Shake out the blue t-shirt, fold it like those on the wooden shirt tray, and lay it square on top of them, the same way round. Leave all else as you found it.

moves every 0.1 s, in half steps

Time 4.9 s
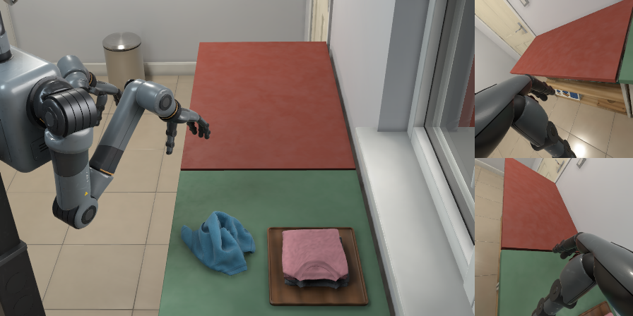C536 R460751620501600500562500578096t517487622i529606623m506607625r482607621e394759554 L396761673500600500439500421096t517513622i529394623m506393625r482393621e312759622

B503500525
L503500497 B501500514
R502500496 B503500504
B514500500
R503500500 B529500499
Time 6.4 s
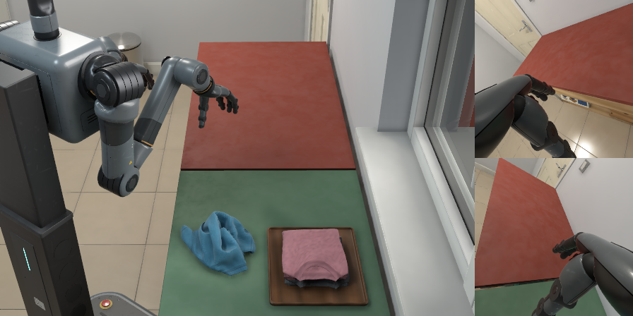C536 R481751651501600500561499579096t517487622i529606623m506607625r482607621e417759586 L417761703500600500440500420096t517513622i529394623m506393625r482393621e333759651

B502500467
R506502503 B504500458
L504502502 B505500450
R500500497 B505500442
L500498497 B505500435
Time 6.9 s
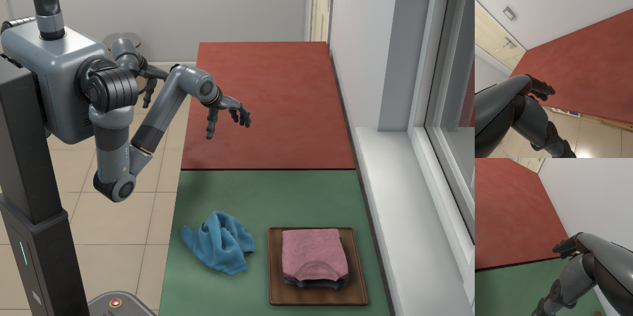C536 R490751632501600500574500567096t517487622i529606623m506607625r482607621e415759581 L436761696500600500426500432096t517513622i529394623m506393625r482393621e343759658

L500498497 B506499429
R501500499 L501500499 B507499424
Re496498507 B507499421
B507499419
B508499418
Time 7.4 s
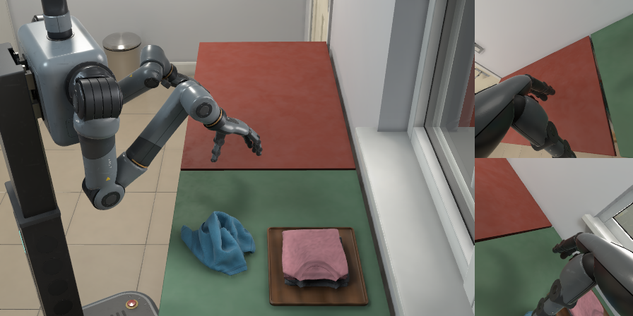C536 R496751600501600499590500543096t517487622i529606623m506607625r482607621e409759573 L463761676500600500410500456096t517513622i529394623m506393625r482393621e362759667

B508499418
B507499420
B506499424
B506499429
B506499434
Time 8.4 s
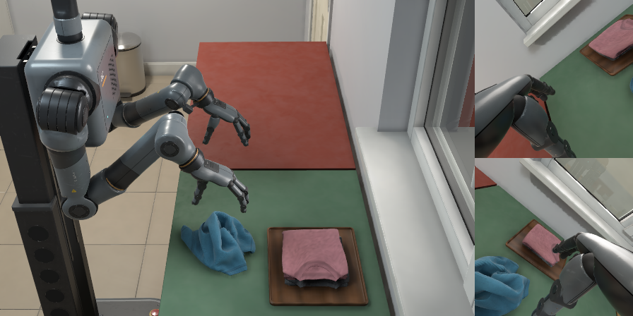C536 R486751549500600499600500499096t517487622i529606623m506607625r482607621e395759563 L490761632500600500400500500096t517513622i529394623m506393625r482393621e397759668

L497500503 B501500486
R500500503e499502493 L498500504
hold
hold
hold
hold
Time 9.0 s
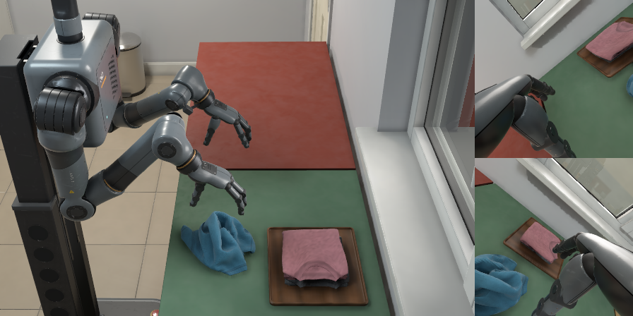C536 R485751548500600499600500497096t517487622i529606623m506607625r482607621e394759562 L490761631500600500400500502096t517513622i529394623m506393625r482393621e399759668

R504500504500494500500t500501500i500499500m500499500r500499500e503502489
R510500507500488500500t500502501i500498501m500498500r500498500e506504475
R511502509500484500500t500505501i500497501e508504462
R512504510500482500500t500502501m500497500r500498500e508502454
R515504510500480500500e508502448
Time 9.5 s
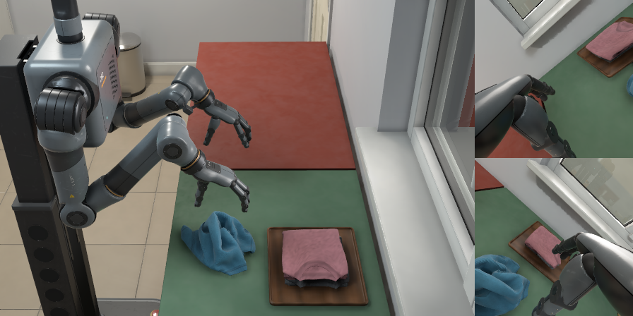C536 R487751550500600499600500509096t517491623i529603624m506605625r482605621e396759554 L490761631500600500400500502096t517513622i529394623m506393625r482393621e399759668

R517504512501478499500t500501500i500498500m500497500r500497500e511498445
R517506515501474499500e511496445
R518510516500472500500t500503501i500497500m500497500e513494447
R519512515501470501500t500505501m500499500r500497500e514492448
R518514513503470500500t500504500i500497500m500497500e515494464
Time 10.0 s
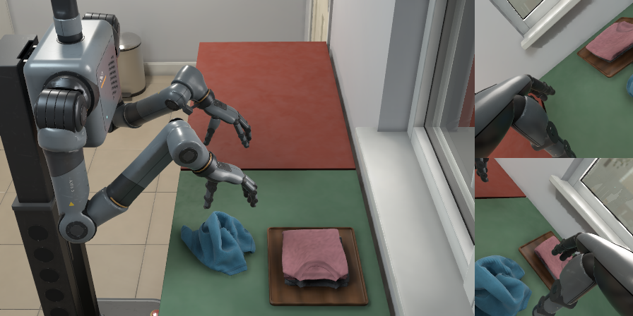C536 R492754554500600499594500533090t517493624i528599625m506601625r483601621e400758540 L490761631500600500400500502096t517513622i529394623m506393625r482393621e399759668

R518516513501468499500t500502500i500499500m500499500r500496500
R518520516501466499500t500506501i500496501m500497500r500495500
R518524516500466500500t500502500i500497500m500496500
R518524516500464500500t500505500i500497500m500498500r500495500
R518526516501464499500t500512501i500493501m500497501
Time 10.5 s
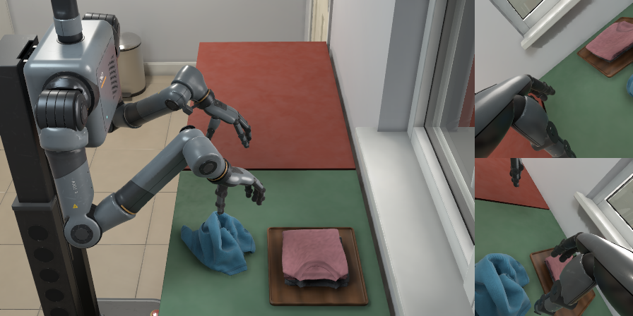C536 R497759558500600499579501561080t517500624i528595625m506597624r483595621e405757535 L490761631500600500400500502096t517513622i529394623m506393625r482393621e399759668

R517528515501464499500t499501500i500498500m500496500r500496500
R515532513500464500500t500501500i500497500m500495500r500497500
R512532513500464500500t500498499m500496500r500496500
R511532512501464499500t500500499i500498499m500495500r500497500
R510532510501464499500t500501500i500497500m500495500r500495500
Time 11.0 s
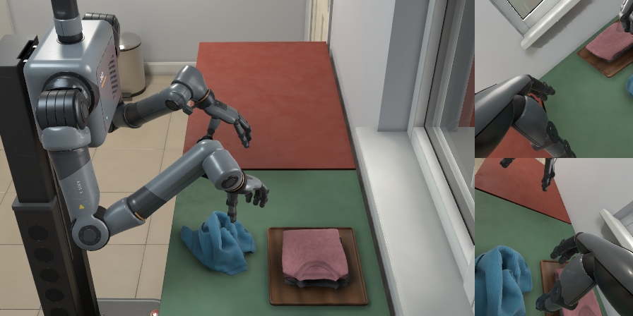C536 R502768561500600500554500584070t517504624i528590625m506591625r484589621e410755530 L490761631500600500400500502096t517513622i529394623m506393625r482393621e399759668

R508534509501464501500t500503500i500496500m500495500
R507534507500466500500t500504500i500495500m500495500r500495500
R507534507500468500500t500503500m500495500e523494498
R506534506500468500500t500503500i500496500m500495500r500496500e523494501
R503538506500470500500t500503500i500495500m500496500r500497500
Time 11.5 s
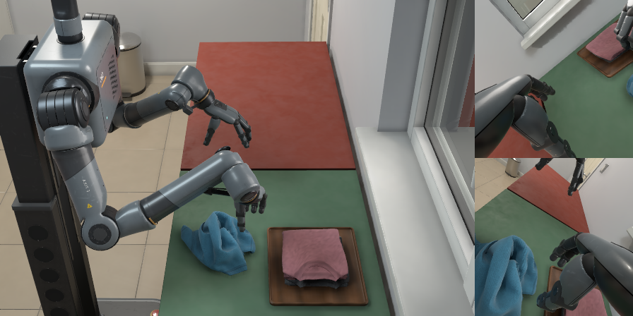C536 R504777563500600500525500597060t517507624i527584625m506584625r484583621e417753528 L490761631500600500400500502096t517513622i529394623m506393625r482393621e399759668

R504540504500472500500i500495500m500495500r500496500
R503542503500474500500t500503500i500496500
R503540503501476499500t500503500i500496500m500496500r500496500
R501538504501478499500t500504500
R500534503500480500500t500504500i500497500m500497500r500497500
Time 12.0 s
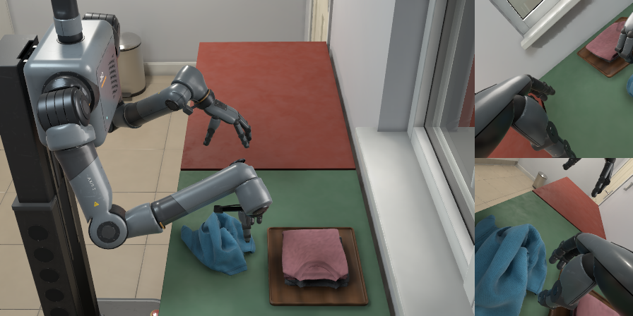C536 R505788564500600500501500600049t517512624i526578625m506578625r485578621e422751527 L490761631500600500400500502096t517513622i529394623m506393625r482393621e399759668

R500530503500484500500t500504500
R500524500500488500500t500504500m500499500
R500514500500492500500i500497500m500499500
Ri500499500m500500499
Rm500500499
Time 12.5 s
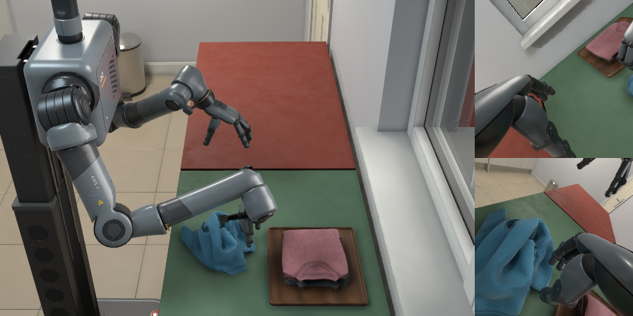C536 R505793564500600500490500600042t517517624i526575625m506576624r485576621e424750527 L490761631500600500400500502096t517513622i529394623m506393625r482393621e399759668

Ri500501500m500501500
hold
R500508500
R500518500
R500528500
R500532500
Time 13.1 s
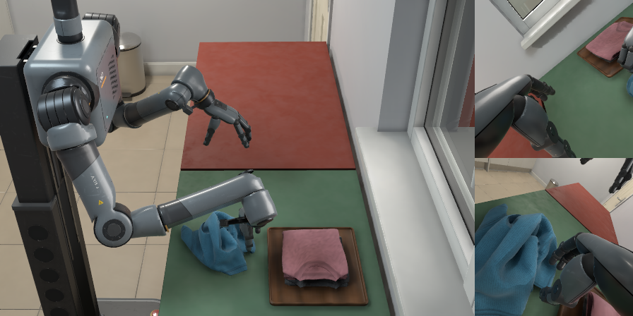C536 R505798564500600500491500600043t517517624i526576625m506577625r485576621e424751528 L490761631500600500400500502096t517513622i529394623m506393625r482393621e399759668

R500534500
R500534500
R500528500
R500522500
R500512500
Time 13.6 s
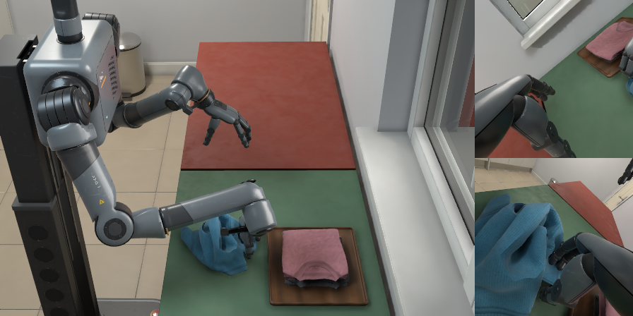C536 R505804564500600501490499600042t517517624i526575625m506576624r485576621e424751529 L490761631500600500400500502096t517513622i529394623m506393625r482393621e399759668

hold
Ri500501500
hold
Rt499503499i500498500m500498500r500497500
R500506500t500505499m500499500r501494500
R501504499t500510499i500495500m500498500
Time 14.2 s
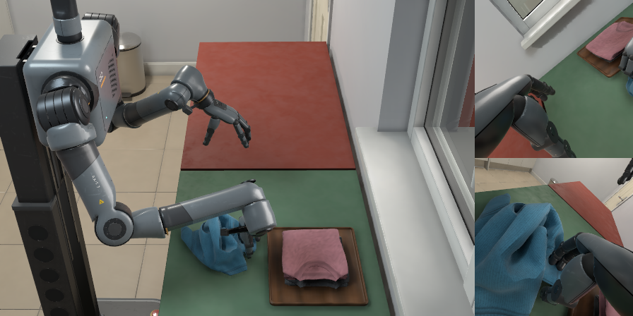C536 R505804564500600501490499600039t517519623i526574624m506575624r485574621e424751529 L490761631500600500400500502096t517513622i529394623m506393625r482393621e399759668

Rt501517497i499491499m500496499r500496500
R500504497t502524494i499486497m500493498r500497500
Rt499496501i500499500m500497500r500501500
R499502496t499496502i500499501r500496500
Rt499498501i500499500m500499501
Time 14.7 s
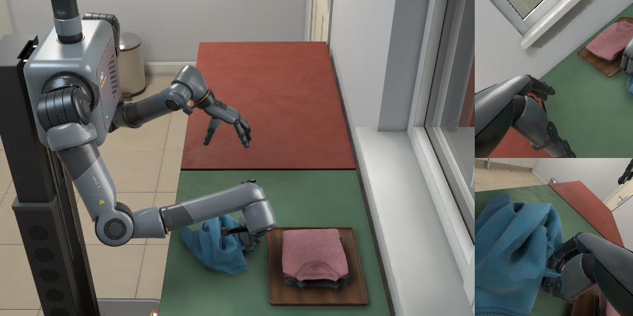C536 R505804564500600501491499600022t517530622i525567624m506571624r485570621e424751529 L490761631500600500400500502096t517513622i529394623m506393625r482393621e399759668

Rt500504499i500498500
Rr500497500
Rt500499500
Rt500500501m500498500r500498500
Rt501505499i500497500m500497500
Rt502513496i499493498m500495499
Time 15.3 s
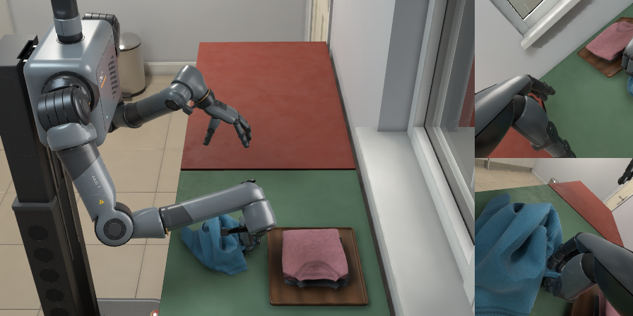C536 R505804564500600501491499600016t517534622i525565624m506570624r486564621e424751529 L490761631500600500400500502096t517513622i529394623m506393625r482393621e399759668

Rt502519493i499488497m500492498r500499500
Rt502516494m500492498r500498500
Ri499492498m500494499r500497500
R501502501t502511496i499490497m500495499r500497500
Ri499489496r500497500
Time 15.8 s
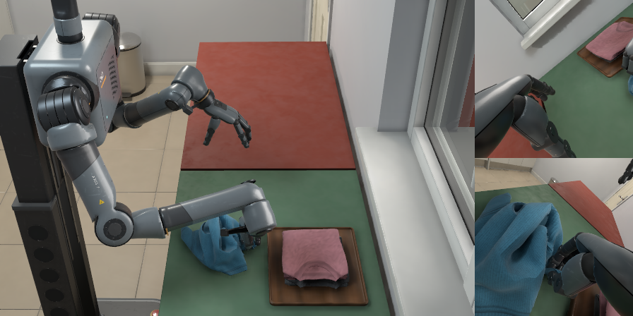C536 R505805564500600500491500600000t518545619i525560623m506561622r486561621e424751529 L490761631500600500400500502096t517513622i529394623m506393625r482393621e399759668

R500502500t502512495i499488496m500496499r500497500
R500502500
Rt502513494m500496499r500498500
Ri499487495m500496499
Rr500499500
Rm500496499r500499500
Rt502514494
Ri499486495
Rm500495498
Rr500499500
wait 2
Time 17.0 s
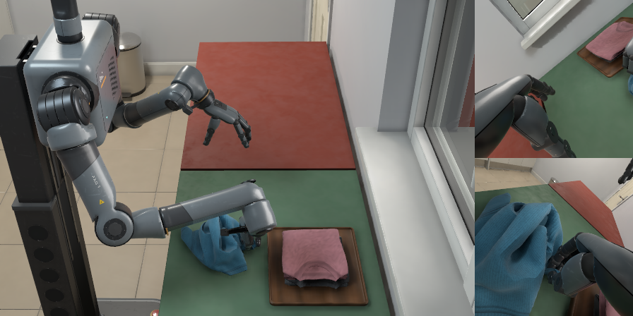C536 R505804564500600500491500600000t518546620i525560624m506560623r487557621e424751529 L490761631500600500400500502096t517513622i529394623m506393625r482393621e399759668

R499488501
R499472501
R496456501
R494446503
R494442503
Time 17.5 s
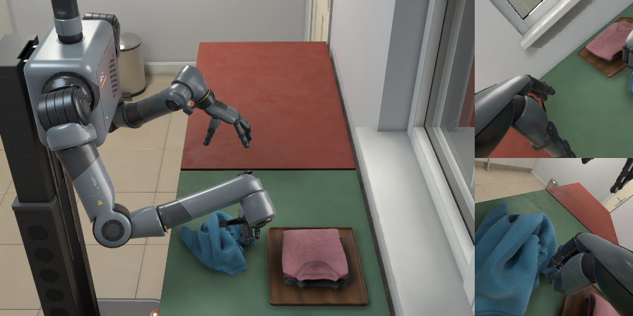C536 R504796564500600500491500600000t518546620i525560624m506560623r487556621e423751527 L490761631500600500400500502096t517513622i529394623m506393625r482393621e399759668

R496444501e499500499
R497452500
R497464500
R499480499
hold
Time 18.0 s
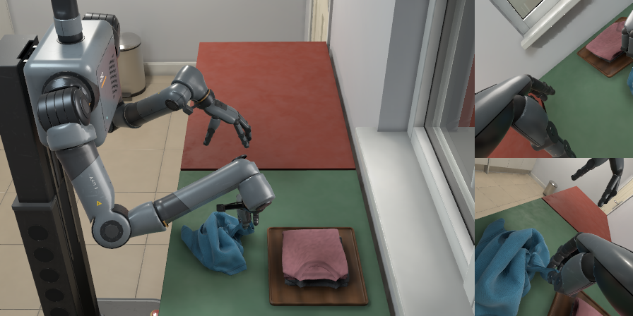C536 R503785565500600500491500600000t518546620i525560624m506560623r487556621e423750527 L490761631500600500400500502096t517513622i529394623m506393625r482393621e399759668

R501500501
hold
hold
hold
R497486503503502500500
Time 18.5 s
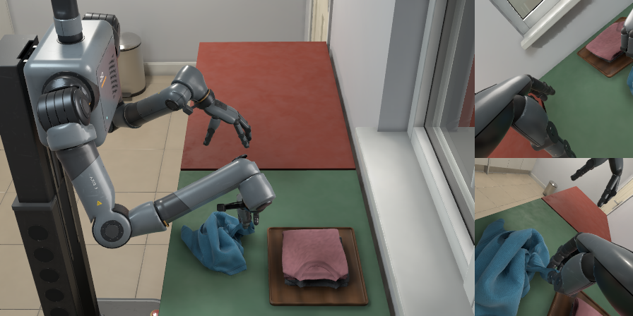C536 R503785565500600500491500600000t518546620i525560624m506560623r487556621e424750527 L490761631500600500400500502096t517513622i529394623m506393625r482393621e399759668

R494472506506504500500
R493464507507504499500
R493458507508506500500
R491452508510506502500
R490446510511508500500e495498491
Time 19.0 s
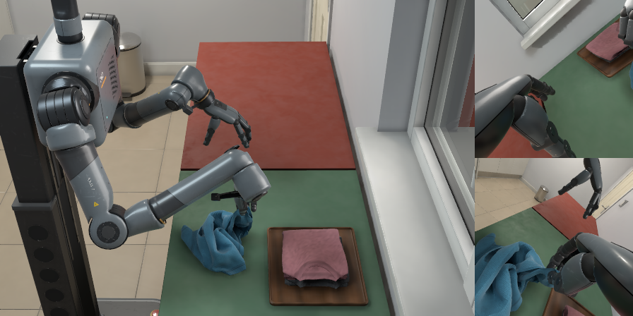C536 R501773567500600508496492600000t518546620i525560624m506560623r487556621e422751527 L490761631500600500400500502096t517513622i529394623m506393625r482393621e399759668

R490440510511508500500e493492479
R490436510514508500500e496494484
R491432511516510502500e497500500
R490428512516510502500e500502503
R490424512517510500500e502494484
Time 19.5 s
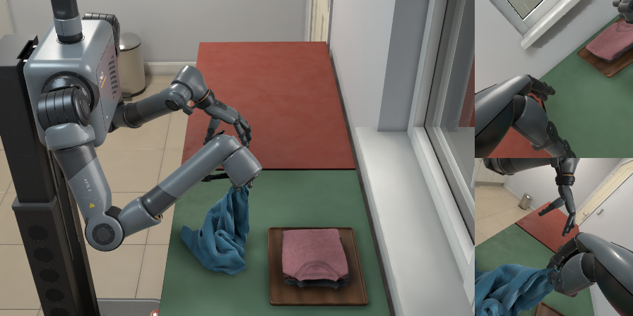C536 R498755571502598521504479598000t518546620i525560624m506560623r487556621e421750524 L490761631500600500400500502096t517513622i529394623m506393625r482393621e399759668

R493422513517510500500e502490479
R494420511517510500500
R494418511518510499500
R494418514517510498500
R495418515517508498500
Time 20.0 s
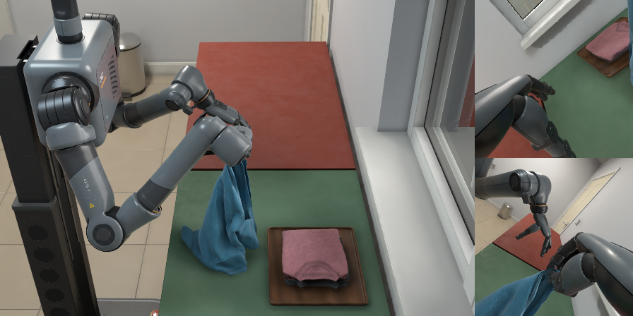C536 R497733575506593536513464592000t518546620i525560624m506560623r487556621e423749522 L490761631500600500400500502096t517513622i529394623m506393625r482393621e399759668

R495418513517508498500
R497418511517510498500
R495420513517510498500e522498515
R494420511516508496500e525496518
R496424510516508496500
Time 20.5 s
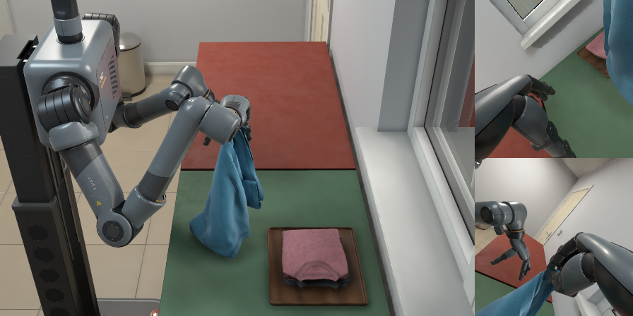C536 R496710579513587549519450584000t518546620i525560624m506560623r487556621e429748525 L490761631500600500400500502096t517513622i529394623m506393625r482393621e399759668

R497426511516508496500
R497430511514508497500
R497434508514506497500
R497438508514506497500
R497442508511506497500
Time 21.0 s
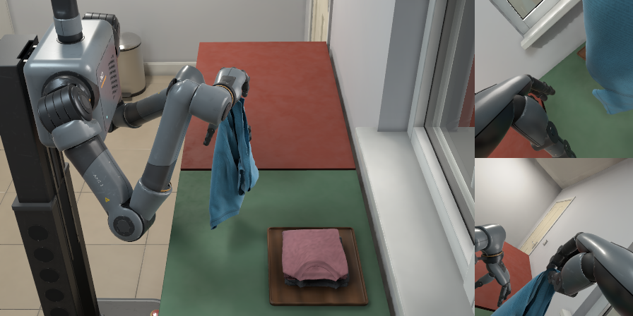C536 R495692582518579558523439576000t517546620i525560624m506560623r487556621e435745527 L490761631500600500400500502096t517513622i529394623m506393625r482393621e398759668

R498448507510506499500
R500454506509506497500
R498462504509504497500
R498470504507502499500e515496510
R500484503
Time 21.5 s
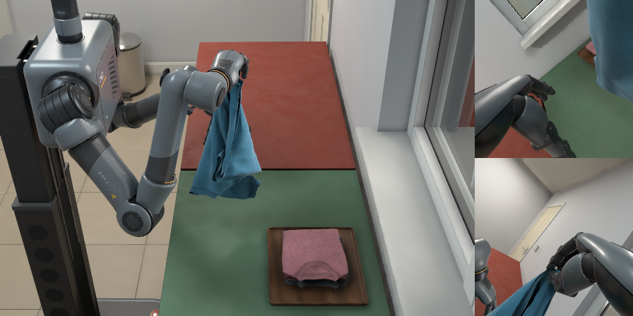C536 R495682583522575563524433570000t517546620i525560624m506560623r487556621e441742528 L490761631500600500400500502096t517513622i529394623m506393625r482393621e399759668

hold
hold
R499500499
hold
hold
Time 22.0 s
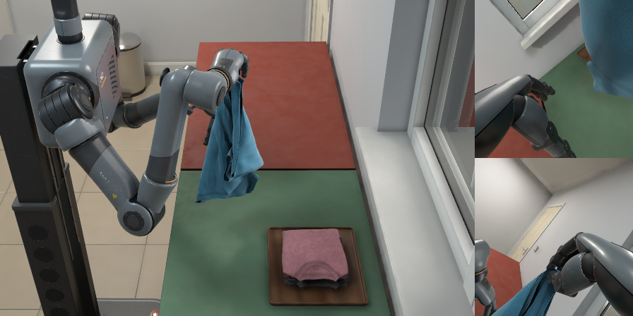C536 R495681583522575563524433570000t517546620i525560624m506560623r487556621e441742528 L490761631500600500400500502096t517513622i529394623m506393625r482393621e399759668

hold
hold
hold
hold
hold
